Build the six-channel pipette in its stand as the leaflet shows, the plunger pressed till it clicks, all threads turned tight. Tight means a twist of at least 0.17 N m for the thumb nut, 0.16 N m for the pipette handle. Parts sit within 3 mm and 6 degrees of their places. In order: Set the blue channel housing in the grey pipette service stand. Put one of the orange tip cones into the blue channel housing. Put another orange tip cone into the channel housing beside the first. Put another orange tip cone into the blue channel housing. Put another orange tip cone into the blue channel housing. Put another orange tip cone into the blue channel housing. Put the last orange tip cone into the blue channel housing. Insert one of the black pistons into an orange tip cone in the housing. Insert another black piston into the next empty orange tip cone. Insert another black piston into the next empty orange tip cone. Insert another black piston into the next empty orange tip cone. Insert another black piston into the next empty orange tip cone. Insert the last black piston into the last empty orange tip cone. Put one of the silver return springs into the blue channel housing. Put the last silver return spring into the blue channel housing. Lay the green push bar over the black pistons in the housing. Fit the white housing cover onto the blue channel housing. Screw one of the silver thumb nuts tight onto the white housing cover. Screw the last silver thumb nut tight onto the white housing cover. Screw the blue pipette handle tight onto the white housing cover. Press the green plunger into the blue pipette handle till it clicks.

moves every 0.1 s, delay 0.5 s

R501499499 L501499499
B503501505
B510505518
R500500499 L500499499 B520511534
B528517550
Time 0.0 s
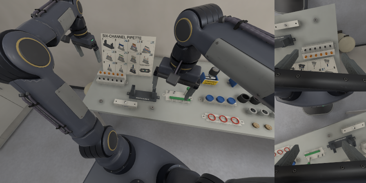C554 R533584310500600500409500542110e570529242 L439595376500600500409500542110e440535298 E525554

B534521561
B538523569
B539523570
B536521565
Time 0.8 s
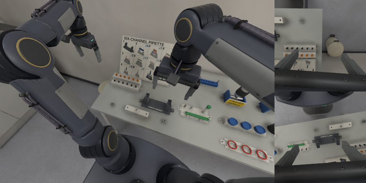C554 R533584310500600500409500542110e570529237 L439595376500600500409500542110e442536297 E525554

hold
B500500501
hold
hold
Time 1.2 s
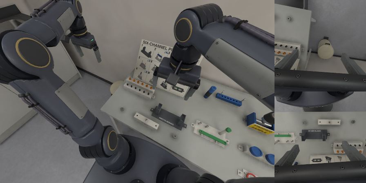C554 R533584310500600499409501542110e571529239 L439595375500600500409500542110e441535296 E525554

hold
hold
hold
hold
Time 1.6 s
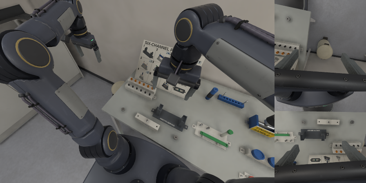C554 R533583310500600500409500542110e570529242 L439594376500600500409500542110e440535298 E525554

hold
hold
hold
hold
hold
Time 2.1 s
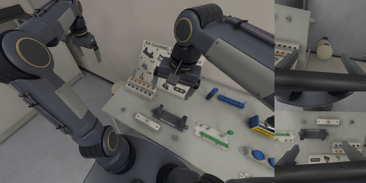C554 R533584310500600500409500542110e570529241 L439595376500600500409500542110e440535298 E525554

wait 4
B498499497
B496498493
B495498492
B496498494
R500500499 L500500499 B501500502
R501506500e500506501 L500505500e500506501
R500514500e500514500 L500514500e500514500
R500521499e500520500 L501521499e500521500
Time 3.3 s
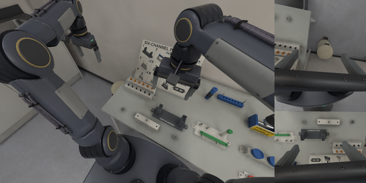C554 R533584310500600500409500542110e570529241 L439595376500600500409500542110e440535297 E525554

R500523497e500522500 L501522497e500522500
R501522498e500522500 L500521498e500522500
R501517499e500521500 L500517499e500521500
R501509499e500514500 L501508499e500514500
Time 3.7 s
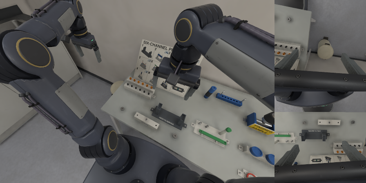C554 R533584310500600500409500542110e570529242 L439595376500600500409500542110e440536298 E525554

L501501499
hold
hold
hold
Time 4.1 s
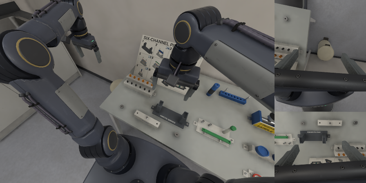C554 R533585310500600500409500542110e570529242 L439596376500600500409500542110e440536298 E525554

E499500
E486501
E458502
E426503
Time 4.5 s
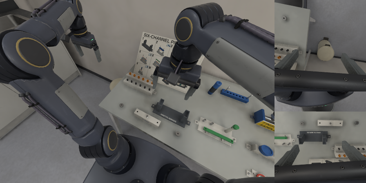C554 R533583310500600500409500542110e570529242 L439594376500600500409500542110e440536298 E525554

E403504
E399504
E417504
hold
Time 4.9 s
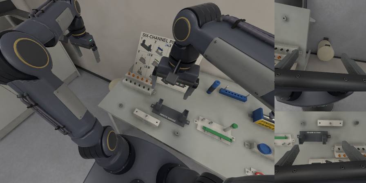C554 R531583311500600500408500540110e570529243 L435594374500600500408500540110e439536296 E523554

hold
hold
hold
hold
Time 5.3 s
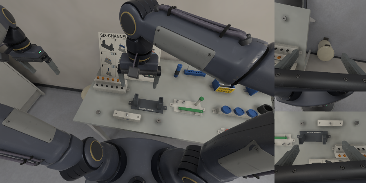C555 R500583316500600500400500503110e561529268 L387594340500600500400500503110e419535269 E501555

hold
hold
R510502507500496500460
R520505517501492499460
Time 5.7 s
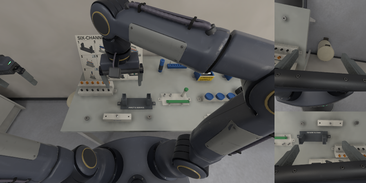C556 R489583316500600500400500491110e556529275 L375594325500600500400500491110e416535258 E494555

R530508527501489499460
R536510533501486499500
R539511537501484498460
R540511537501484498470
R541511537501484498500
R541511538501483498500
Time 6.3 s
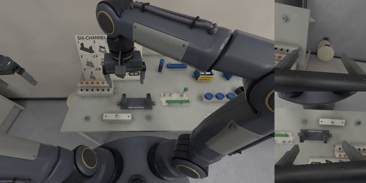C556 R493584319501600500401501485109e558529275 L375594325500600500400500491110e416535258 E494555

R540511538502483498500
R541512539502483498500
R540512538501484498500
R540512538501484498500
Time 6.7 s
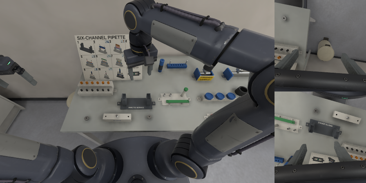C556 R506588332503600501406503467070e562530277 L375594325500600500400500491110e416535258 E494555

R540511537502484499500
R540511537502483499500
R540511538502483499500
R538511538502484499500
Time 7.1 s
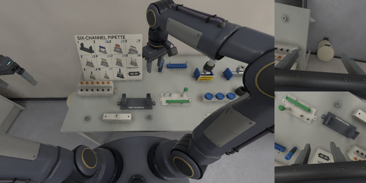C556 R523593348504600503416506445050e564531281 L375594325500600500400500491110e416535258 E494555

R539511538503484499500
R539511538503483499500
R539511538502483499500
R539511538502483499500
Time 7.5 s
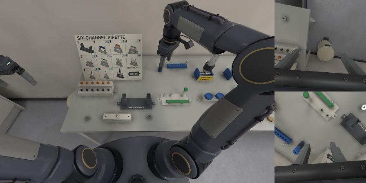C556 R542599367505600506434508425050e565534289 L375594325500600500400500491110e416535258 E494555

R540512538503484499500
R539511538503484499500
R539512539502483499500
R538512538502483500500
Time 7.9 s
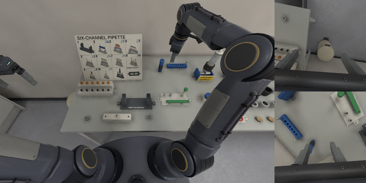C556 R558604383504599510453511412050e566539299 L375594325500600500400500491110e415535258 E494555

R534515533502486500500
R529517528503488499500
R520524520502491499500
R510536509
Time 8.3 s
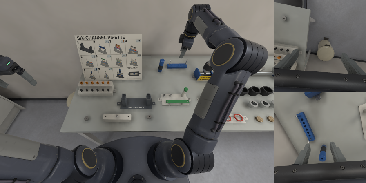C556 R574609399503599513475514404050e570550313 L375594325500600500400500491110e415535258 E494555

R503540502
R500531498
R500519498
R500507499
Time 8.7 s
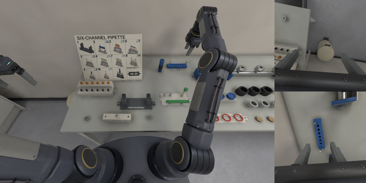C556 R588615413500599516496516401050e574569327 L375594325500600500400500491110e415535258 E494555

hold
hold
hold
hold
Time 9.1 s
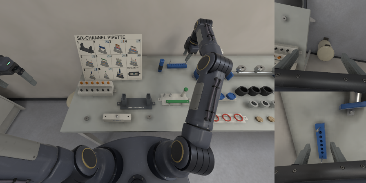C556 R591630416500599516500516401050e576573329 L375594325500600500400500491110e415535258 E494555

hold
R500499498
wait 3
R495507500499500500500
R489516502498500500500
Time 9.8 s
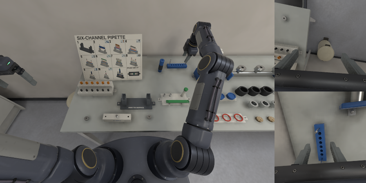C556 R591632416500599516500516401050e577572329 L375594325500600500400500491110e415535258 E494555

R483525504496499500500
R482528505495499500500
R486528504
R492525503499500500500
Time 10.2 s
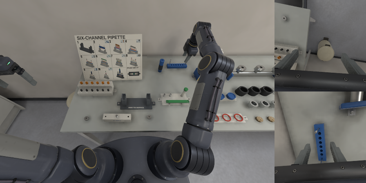C556 R591632415500599517500517401050e577572329 L375594325500600500400500491110e415535258 E494555

R496521502
R499518501
R500513500
R500506500
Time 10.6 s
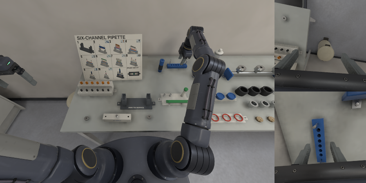C556 R585641417500599511501511401050e573579333 L375594325500600500400500491110e415535258 E494555

R500501499
hold
hold
R500499499500500500474
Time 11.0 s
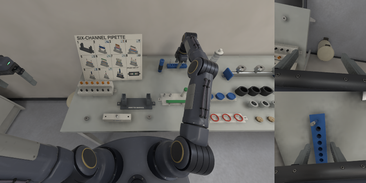C556 R583651419500599510501510401050e572583335 L375594325500600500400500491110e415535258 E494555

hold
hold
hold
hold
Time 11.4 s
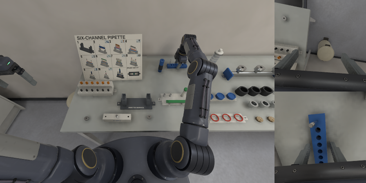C556 R583653419500599510501510401050e572584335 L375594325500600500400500491110e415535258 E494555

hold
R501498499
R501489496
R500478492
R499471484
R498471475 L500499498
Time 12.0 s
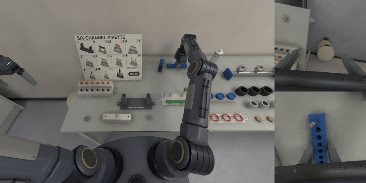C556 R583653419500599510501510401035e572584336 L375594325500600500400500491110e415535258 E494555

R498472463
R497472454
R496474449
R494475448
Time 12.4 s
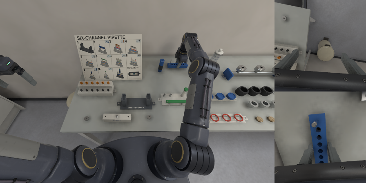C556 R583649417500599510501510401034e573581334 L375594325500600500400500491110e415535257 E494555

R487477448
R480480451
R470485456
R462490460
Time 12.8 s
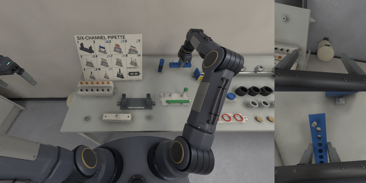C556 R582637404500599511501511401034e576561321 L375594324500600500400500491110e416535257 E494555

R455494464
R452496468
R451498470
R450498470
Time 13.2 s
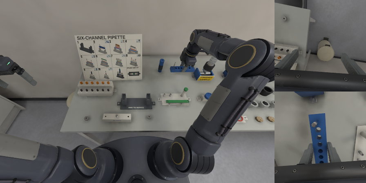C556 R577628383500599511501511401034e577544302 L375594325500600500400500491110e415535258 E494555

R452498470
R452498470
R452498471
R451498471
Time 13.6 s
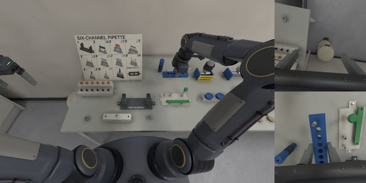C556 R559625368500599511501511401034e574537291 L375594325500600500400500491110e415535258 E494555

R450498470
R452498470
R456498472
R461499476e482497502
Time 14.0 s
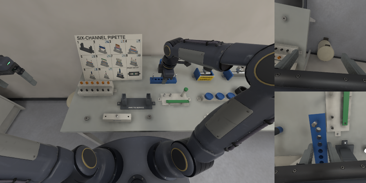C556 R538625356500599511501511401034e571534286 L375594325500600500400500491110e416535258 E494555

R468502480
R475504484
R485509489
R491512494
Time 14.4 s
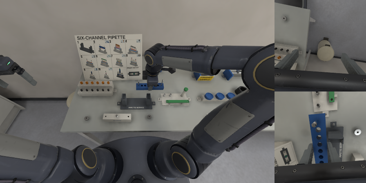C556 R518624344500599510501510401034e566533285 L375594325500600500400500491110e416535258 E494555

R497509497
hold
R501499499
hold
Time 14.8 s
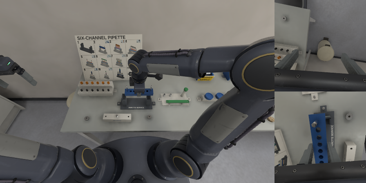C556 R504625336500599510501510401034e559532287 L375594325500600500400500491110e416535258 E494555

hold
R501500500498501500500
R501501500497501500500
R500502500496500500500
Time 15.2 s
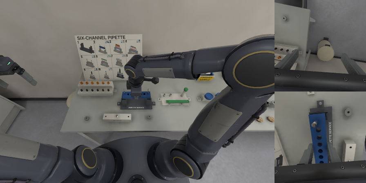C556 R501629334500599510501510401034e557533288 L375594325500600500400500491110e416535258 E494555

R500502499497500500500
R501504499498500500500
R501505499
hold
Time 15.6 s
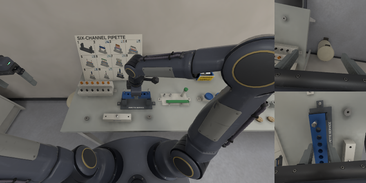C556 R501629334500600508500508400034e557533289 L375594325500600500400500491110e416535258 E494555

hold
hold
hold
hold
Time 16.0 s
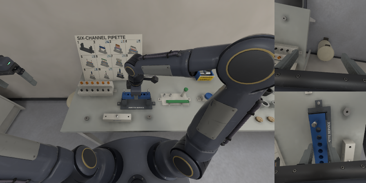C556 R501631334500600505500505400034e556534291 L375594325500600500400500491110e416535258 E494555

R501500500
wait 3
R501502499 L512503504500506500460
R502505499 L523508510500513500460
R502505499 L536513517500520500460
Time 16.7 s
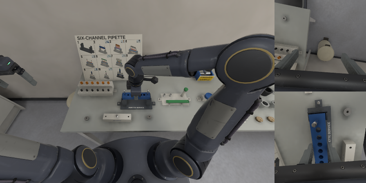C556 R501632334500600505500505400034e556534291 L375594325500600500400500491110e416535258 E494555

R501503499500500500516 L542516520500524500460
L548518522500528500460
R501498499 L548518522500528500460
R501488499 L548518521501528500462
R503477499 L548518522501528500500
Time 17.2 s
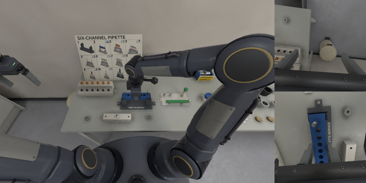C556 R501633334500600505500505400034e556534292 L379596327500600500400500500108e416535258 E494555

R514469499 L549518522500528500500
R527468499 L549519523500528500500
R540476498499500500500 L547518522500528499500
R548483498 L548518523500528499500
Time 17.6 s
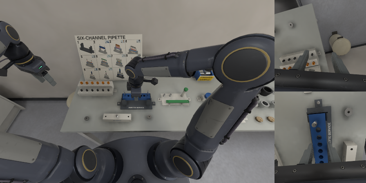C556 R501634334500600504500504400039e555534292 L398604336500600499407500537050e416535261 E494555

R552489498499500500500 L548518523501528500500
R552491498499500500500 L548519522501528500500
R551491497499500500500 L546518521501528500500
R553491497 L544519521500528500500
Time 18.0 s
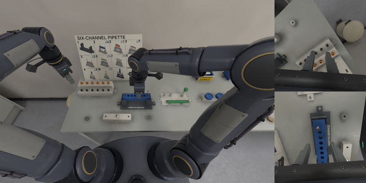C556 R506623334500600505500505400050e562532285 L418612345500600499429500570026e416537269 E494555

R552491498499500499500 L536519517500523500500
R551492498 L527520512500517500500
R551491498499500499500 L517522507501509499500
R552491498 L510525504501503499500
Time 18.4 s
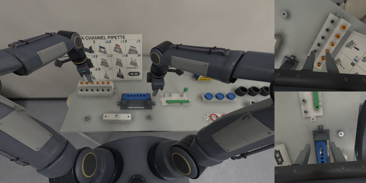C556 R527617334499600503500503400050e573532274 L437620355500600500463500593026e418541282 E494555

R550491498499500500500 L503525501
R545492498 L500521500
R535494498 L499513499
R525496498 L500505499500500500500
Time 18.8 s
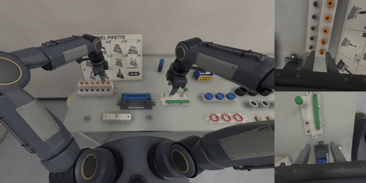C556 R546614333500600502501502400050e578532263 L452627362499600499494501600026e422546295 E494555

R512498499
R504498499
hold
hold
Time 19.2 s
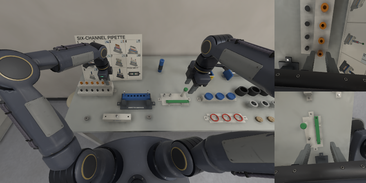C556 R569610332499600500501500400050e580533256 L455638364500600500500500600026e422549300 E494555

hold
hold
R499500500 L499498499
R498500500
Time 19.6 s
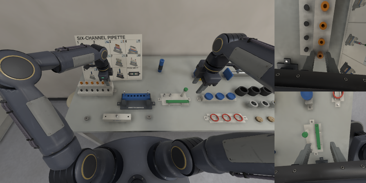C556 R576609332499600500501500400050e580533255 L455640364500600500500500600026e423550300 E494555

hold
hold
hold
L500499499500500500485
hold
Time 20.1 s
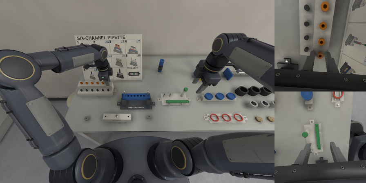C556 R576609332500600500501500400050e580533255 L455639364500600500500500600026e422550300 E494555

hold
L500500499
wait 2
L500493499500500500496
L500481499
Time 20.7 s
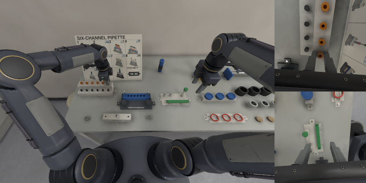C556 R576609332500600500501500400050e580533255 L455639364500600500500500600015e422550300 E494555

L500466499
L500454499
L507452495
L521456488
L535469481
L544484477
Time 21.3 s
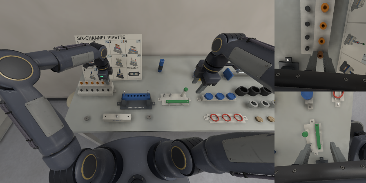C556 R576609332500600500501500400050e580533255 L455636364500600500500500600015e423549299 E494555

L549493474
L551496473
L550497473
L550498473
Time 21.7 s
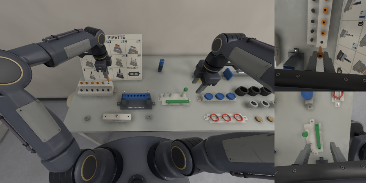C556 R576609332500600500501500400050e580533255 L459618362500600500500500600015e425544293 E494555

L549497473
L548497474e520500506
L543498477e520502507
L536500481
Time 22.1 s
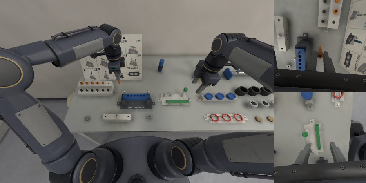C556 R576609332500600500501500400050e580533255 L479613352499600500500500600015e431541291 E494555

L525504486
L516509490
L508510494
L502506497
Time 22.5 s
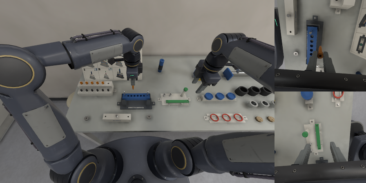C556 R576609332500600500501500400050e580533256 L499612341499600500500500600015e439540293 E494555

hold
hold
hold
hold
